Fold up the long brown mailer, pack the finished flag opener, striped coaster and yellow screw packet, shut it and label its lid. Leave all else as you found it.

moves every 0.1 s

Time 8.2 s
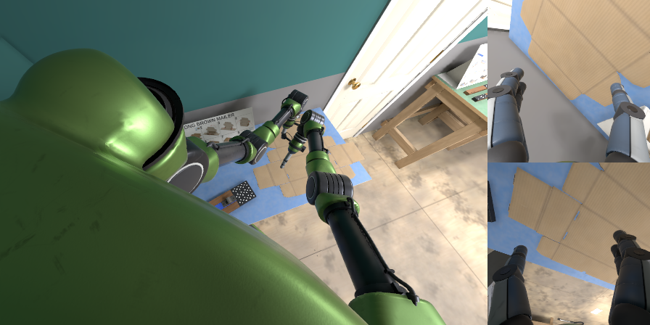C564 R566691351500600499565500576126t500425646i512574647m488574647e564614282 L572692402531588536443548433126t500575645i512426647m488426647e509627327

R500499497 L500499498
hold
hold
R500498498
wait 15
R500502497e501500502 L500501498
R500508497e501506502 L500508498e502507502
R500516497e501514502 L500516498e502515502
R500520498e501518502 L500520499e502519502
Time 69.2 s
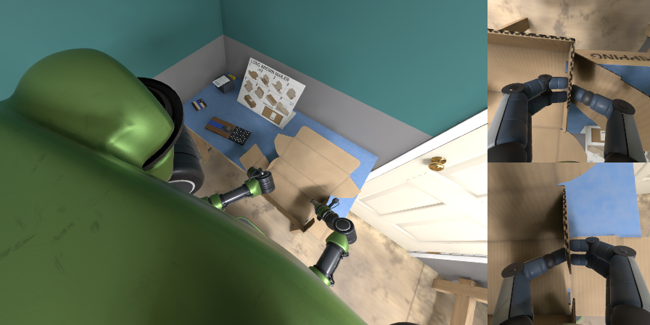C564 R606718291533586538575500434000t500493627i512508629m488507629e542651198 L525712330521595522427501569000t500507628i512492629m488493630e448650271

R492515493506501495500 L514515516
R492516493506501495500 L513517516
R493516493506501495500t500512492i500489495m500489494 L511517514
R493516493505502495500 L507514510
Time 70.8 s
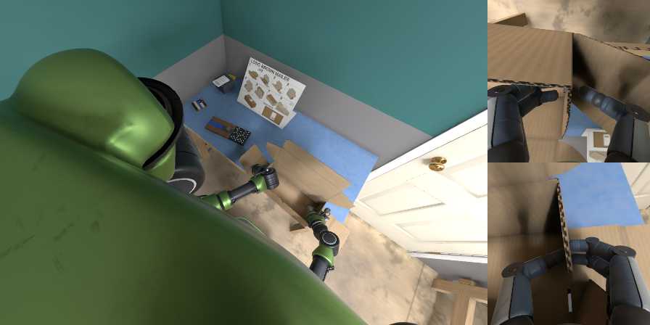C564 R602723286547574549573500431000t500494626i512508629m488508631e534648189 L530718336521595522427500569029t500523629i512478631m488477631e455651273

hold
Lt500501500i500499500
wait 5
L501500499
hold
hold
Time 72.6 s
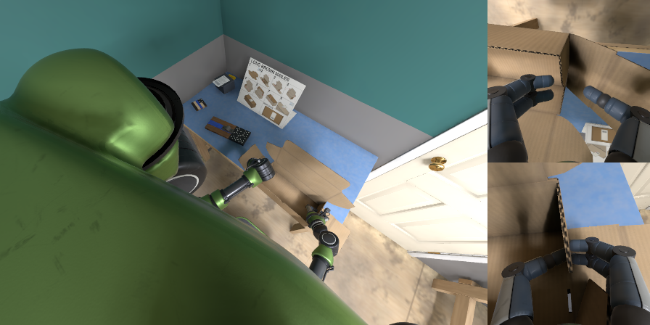C564 R602723286547573549572499431000t500494626i512508629m488508631e534648188 L524703336528595510429514569040t500529629i512472631m488472631e451650268

L458454539477506483500t500502500i500498500m500499500
L454460547479506484500t500507505i500492505m500493505
L450466553480505485500t500503503i500498501m500498501
L448479558478505485500t500505508i500495507m500495507
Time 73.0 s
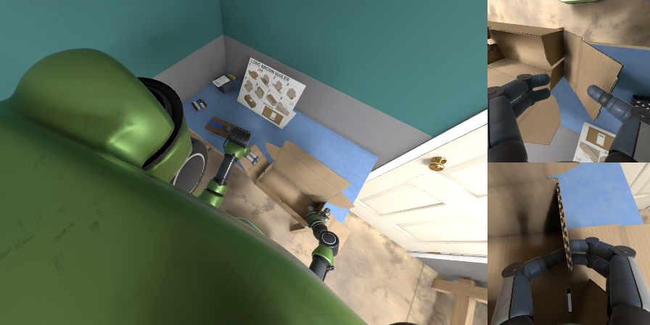C564 R602723286547573549572499431000t500494626i512508629m488508631e534648189 L511690350545588485438543566051t500535633i512467634m488467634e462651267

L447494560475506485500t500504505i500497503m500497503
L455518555473506484500t500506506i500495506m500495506
L467540544472506483500t500504504i500495505m500495505
L486554527471505482500
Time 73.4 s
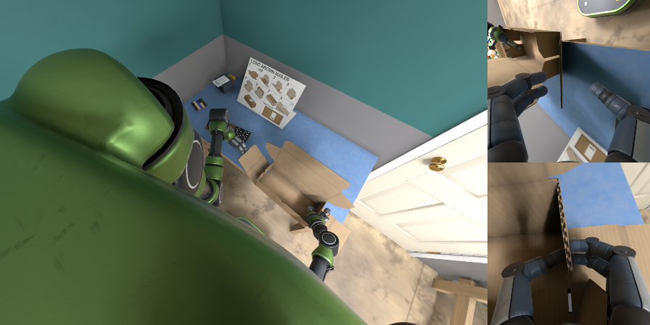C564 R602723286547574549572499431000t500494626i512508629m488508631e534648188 L498696366558570457453571552064t500541640i512460641m488460641e469651292

R499506498 L506556510471504482500i500499502
L521548495473503484500
L532526480481502489500
L536504470489501494500
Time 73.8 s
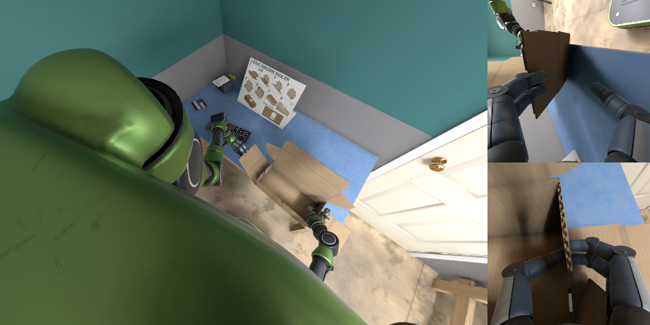C564 R602723285547573549572499431000t500494626i512508629m488508631e534648187 L504709364565544439469590531065t500541641i512460642m488459642e469647310

L537484465
L536474464500500501500
L536472465502499503500
Rt500511493m500487492 L536475465504500504500
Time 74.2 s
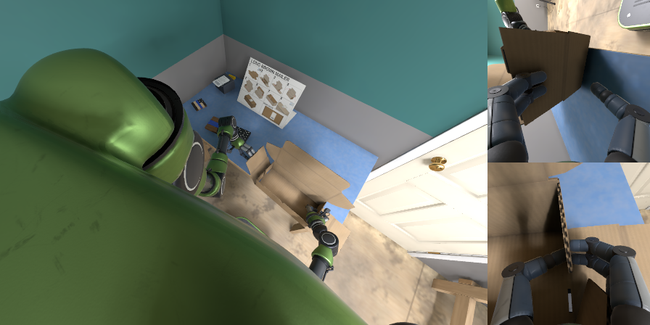C564 R602723286547573549572499431000t500494626i512508629m488508631e534648188 L515702354565545439467589531065t500541641i512460642m488459642e471650300

L537480465505500506500
L537485465507500507500
L536490466510500509500
L534495468513500511500
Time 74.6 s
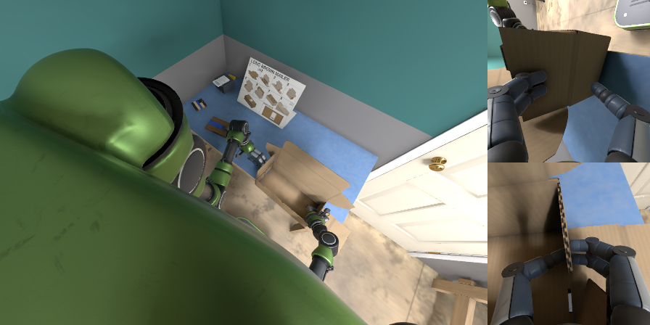C564 R602723286547573549572499431000t500494626i512508629m488508631e534648188 L527698343561555443460583538065t500541641i512460642m488459642e471652288

R499505498499500502500 L531502471517499513500
R498504498498499503500 L527509475520499515500
R498503498498499503500 L522516479524498516500
R498502498498499503500 L517519484523499516500i500499500m500500499
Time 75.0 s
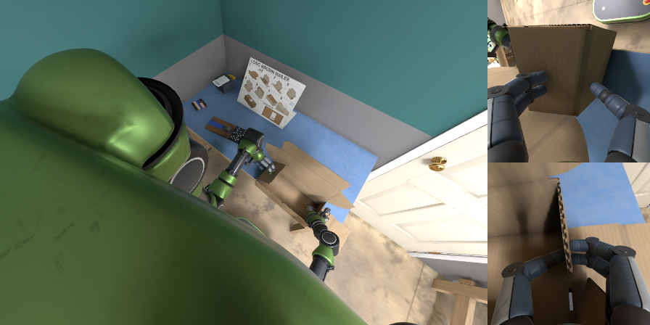C564 R602723286546575548573500431000t500494626i512508629m488508631e534648188 L535701336550576458447565554064t500541641i512461642m488460642e468652279

L510515490517499511500
Li500498500
Lm500499500
R498503498499500501500
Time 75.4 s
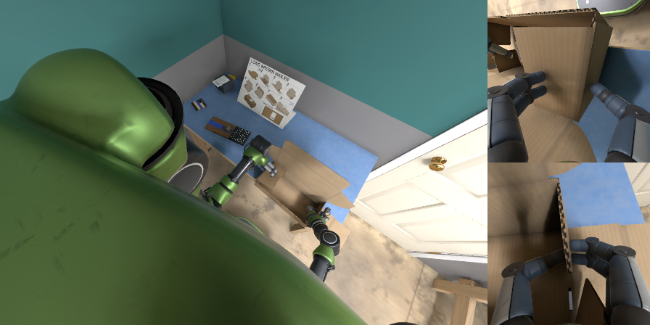C564 R601723286545576548573500431000t500494626i512508629m488508631e534648189 L536704335545583467442555561065t500541641i512460641m488460641e466652277

Lm500500501
hold
Lt500498498i500502498m500502498
R498504498 L500505497503499505500t500498500i500502500m500502500
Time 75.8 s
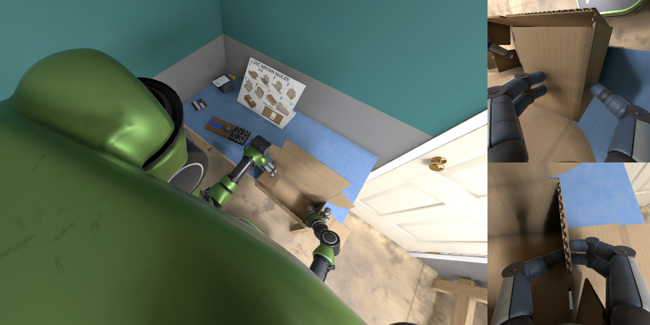C564 R601722286545576547573500431000t500494626i512508629m488508631e534648188 L536704335545583467442555561063t500540640i512459640m488461641e466652277

R498504498500499500500 L499511494506498511500t500493499i500506499m500505499
R497505498501499500500 L499517493510498516500t500488497i500511498m500509498
R497505498501499499500 L500521494513498518500t500483495i500516497m500513497
L500523497515499518500t500491498i500509499m500507499
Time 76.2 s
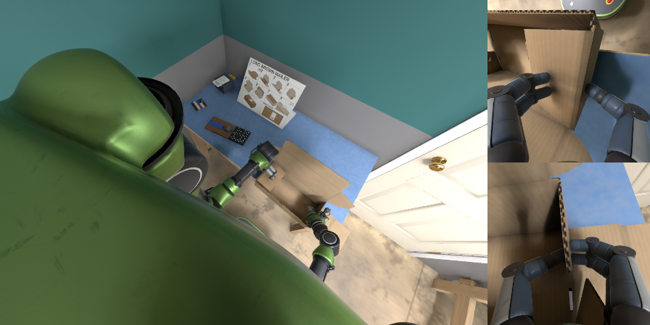C564 R601723286546575548573500432000t500494627i512508629m488508631e534648188 L536709334531593478433538564044t500530637i512468639m488470639e466652277

R497505498 L501524498516499517500t500499499i500502499m500501499
L501523498515499516500t500505501i500496500m500495500
L500520500513499514500t500505500
L498518501512499512500i500498500m500497500
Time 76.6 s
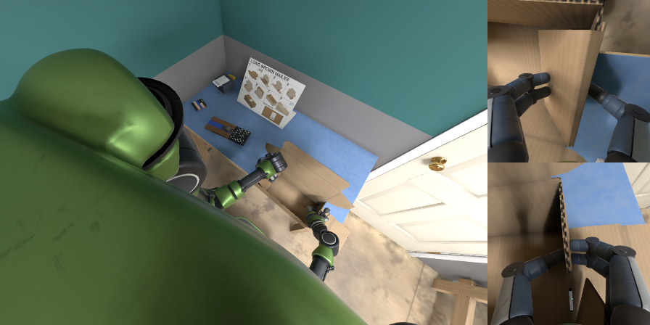C564 R601723286546574549573500432000t500493627i512508629m488508631e534648188 L535716334515599493428515568051t500533637i512466639m488466639e467652279

L496516503510500511500i500500499m500499499
L495515503508500509500
L495513503507500507500
R498505498500500501500 L496512503505500506500t500500499m500501499
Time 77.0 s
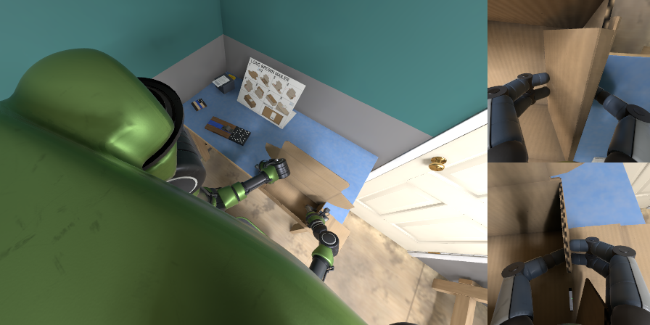C564 R601723286546574549573499432000t500493627i512508629m488508631e534648188 L534721335505600502427502568052t500534637i512465638m488465638e470652280

L497510503505500505500
L497510503505499505500t500499499
L496510502505499504500i500501499
L496509502
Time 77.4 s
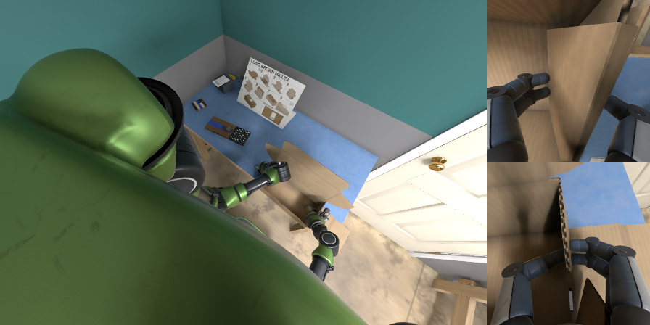C564 R601723286546574549573500432000t500493627i512508629m488508631e534648188 L533724337500600508427495568051t500533636i512466637m488466637e471652281

L496508502502500502500i500501499
L496504503500500501500t500499499i500501499m500501499
L496500503499500500500t500498499i500502499m500502499
L497496502499500499500t500498499i500502499m500502499
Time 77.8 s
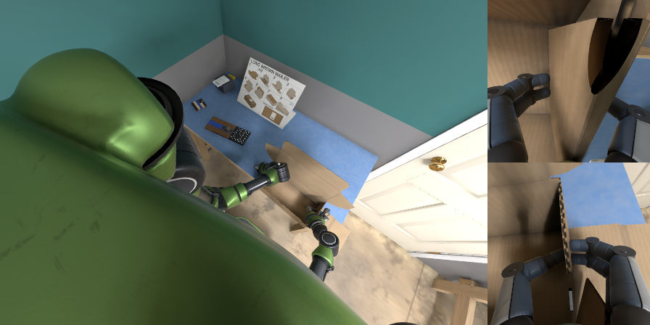C564 R601723286546574549573500432000t500493627i512508629m488508631e534648188 L532726337499600508427494568049t500532635i512467636m488467636e472652281

L498494501t500498499i500503499m500503499
L498494500t500497499i500503499
L499494500t500497498i500504498m500504498
Lt500497498
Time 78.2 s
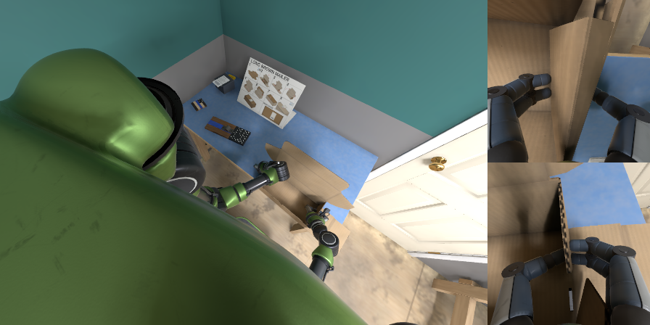C564 R601723286546574549573500432000t500493627i512508629m488508631e534648188 L532724338499600507427495568043t500529633i512469635m488469635e471652281

Lt500497498i500504498m500504498
Lt500497498i500504498m500504498
Lt500492493i500510494m500510494
Lt500492493m500509494
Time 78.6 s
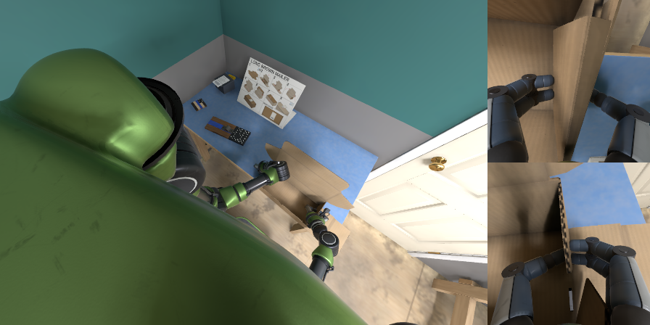C564 R601723286546574549573500432000t500493627i512508629m488508631e534648188 L532724338499600507427494568031t500523628i512475631m488475631e471652281

Lt500489494i500512495m500512495
hold
Lt500494498i500507498m500507498
Lt500495499i500507499m500507498
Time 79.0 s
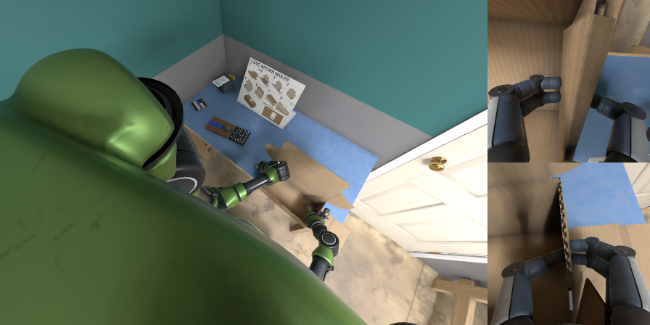C564 R601723286546574549573500432000t500493627i512508629m488508631e534648188 L532724338499600508427494568013t500513624i512484628m488484628e471652281

Lt500495499i500507499m500507498
Lt500495499i500507498m500507498
L499498499t500494498i500507498m500507498
L499496499t500494498i500507498m500506499
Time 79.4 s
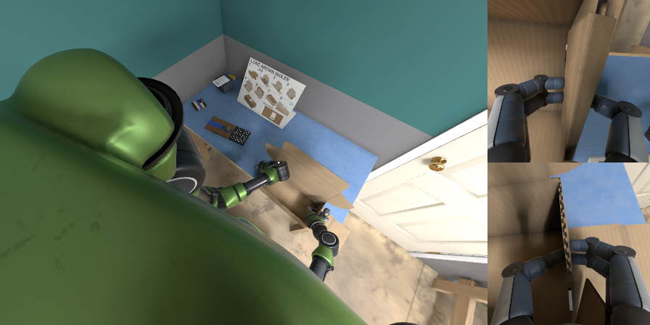C564 R601723286546574549573500432000t500494627i512508629m488508631e534648188 L532723338499600507427495568006t500510624i512488628m488488628e471652281

Lt500493498i500507498m500507498
L499497500t500492496i500508497m500508497
Lt500491495i500509496m500509496
Lt500491494i500510495m500510495
hold
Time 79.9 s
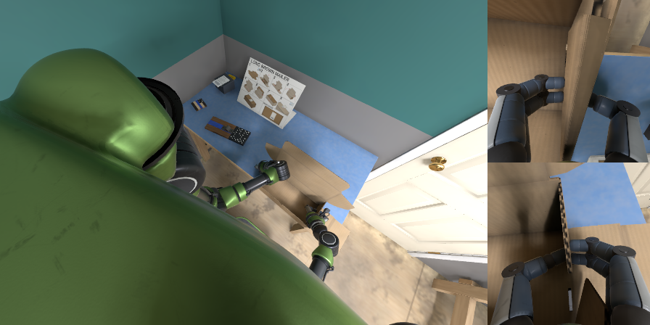C564 R601723286546574549573500432000t500494627i512508629m488508631e534648188 L532723338500600507427495568005t500510625i512488629m488488629e471652281

hold
L499501500495500494500t500493497i500508497m500508497
L499503500490501489500t500495498i500507497m500506498
L498505500486501484500t500496499i500505498m500505498
L498505500485502483500t500497499m500504498
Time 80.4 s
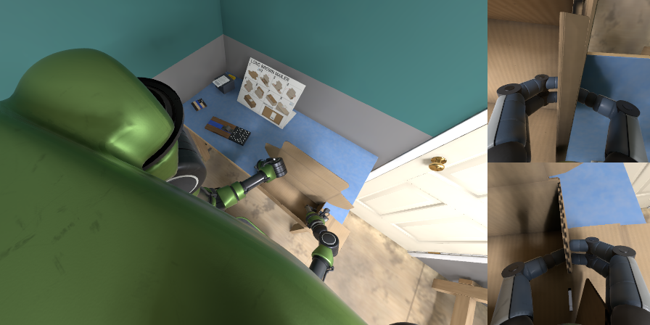C564 R601723286546574549573500432000t500493627i512508629m488508631e534648188 L532724338508600499427507568005t500510626i512488630m488488630e469652280

L498506500484501482500t500498499
L498507500485501483500t500499500i500504498m500504498
L498511500489501487500t500500501
L498514500m500504499
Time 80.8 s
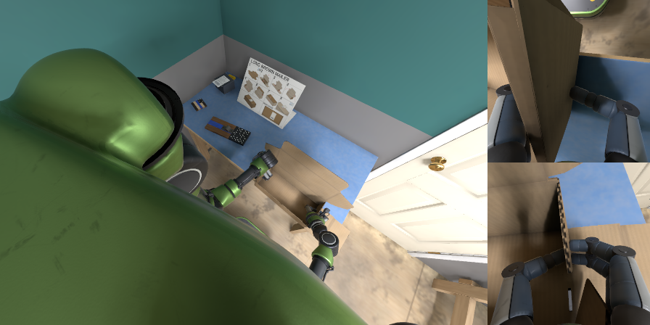C564 R601723286546574549573500432000t500493627i512508629m488508631e534648188 L532725337526595483432531566005t500509625i512487630m488487630e467652279

L498516500i500504498
L498517500t500500501i500503499m500503499
L498519500
L498520500
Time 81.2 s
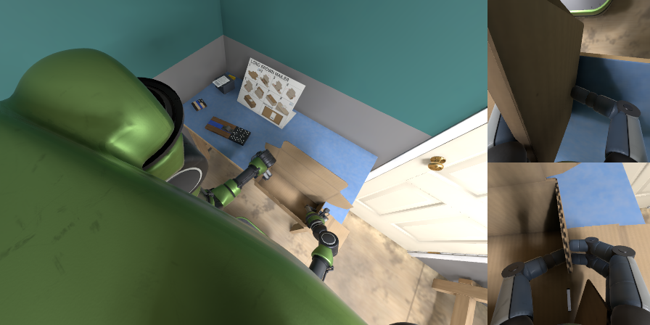C564 R601723287546574549573500432000t500493627i512507629m488508631e534648189 L533726339528595483432532566006t500510626i512488630m488488630e467652280

L497520499497500499500
hold
hold
hold
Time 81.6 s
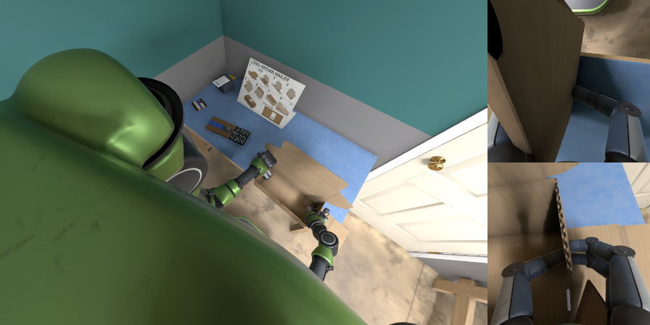C564 R601723287546574549573500432000t500493627i512507629m488508631e534648190 L533727339527595484431530566006t500511626i512489629m488488630e468652281

L496507499
R499503502499499502500t500509495i500492496m500490493 L496499499
R499499502499497505500t500503499i500497499m500496498 L497497499
R500494502498495509500t500499500i500501500m500501500
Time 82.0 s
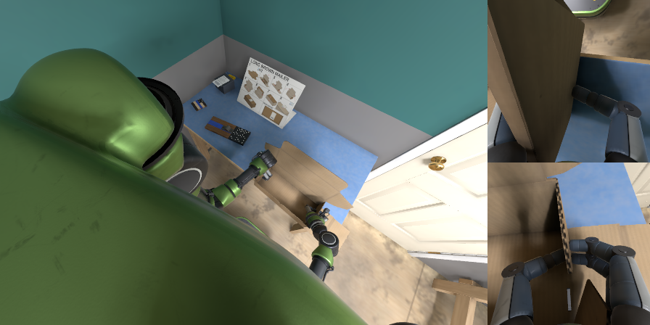C564 R600723286545575549573500432000t500493627i512508629m488508631e533648188 L532726338526595483431531566007t500512627i512488630m488488630e467652279

R501487501497495510500t500498500i500502500m500502500
R501480500496497508500t500500499i500500499m500500499 L498499499t500498499i500501499m500501499
R500470498496499506500t500499499i500501500m500500499 L499498499t500499500i500501500m500501500
R500460498496499505500t500496499i500504500m500503499 L499496498t500501500i500499500m500499500
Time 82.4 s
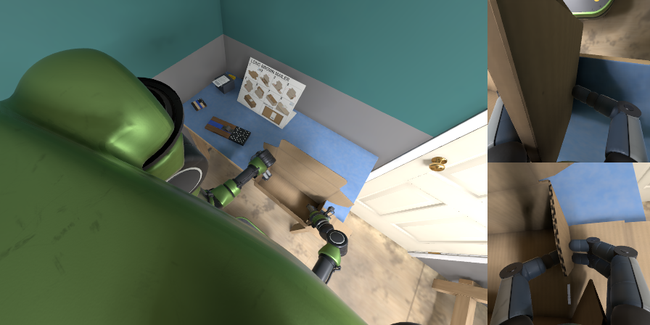C564 R600717285536580548576505435002t500491627i512509629m488511632e534649190 L532726337528594481432533565007t500512628i512488630m488488630e467652278

R503453495496500505500t500485501i500513501m500513499 L501486497501500501500t500502500i500498500m500498500
R507451492495498503500t500492502i500505501m500506499 L502474496502500502500t500500499i500500499m500500499
R515459489491490492500t500489502i500510501m500510500 L503457497504500504500t500500499i500499500m500499500
R524469485487480480500t500495502i500506501m500504500 L503446496505501505500t500504500i500496500m500496500
